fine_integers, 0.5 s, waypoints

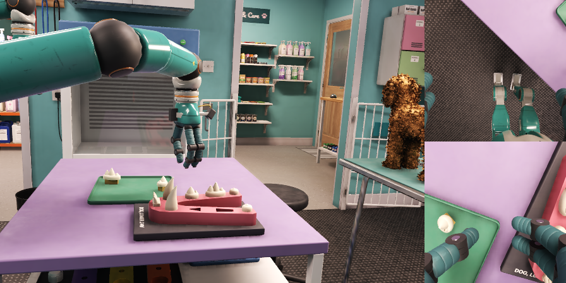R 631 -315 112, 0 -1 -100, -30 -95 1, 35, tips 0 -26 146, 12 25 146, -12 25 147. L 455 154 267, 0 0 -100, 0 -100 0, 126, tips 0 75 145, 12 -74 147, -12 -74 147. Camera -52 -934 332, 77 61 -18, 62 -78 4
63112,-31452,11150,30978,-4711,64,3473,0,-2639,14565,1151,2543,14648,-1152,2545,14667,45537,15396,26685,31415,28,1,12610,0,7514,14544,1152,-7405,14655,-1151,-7405,14655

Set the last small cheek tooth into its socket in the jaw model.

63980,-22502,7079,31443,-1329,130,3513,0,-2649,14561,1151,2540,14648,-1151,2506,14660,45532,15370,26694,31409,24,6,12610,0,7514,14544,1152,-7405,14655,-1151,-7405,14655
